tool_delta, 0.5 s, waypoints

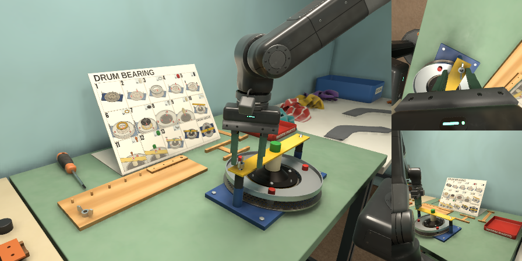R 118 265 544, 0 100 0, -97 0 23, 44. Base. Camera 1239, 1 34 94, 100 -2 0

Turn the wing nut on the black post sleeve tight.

R501469501500500518500 B500500500
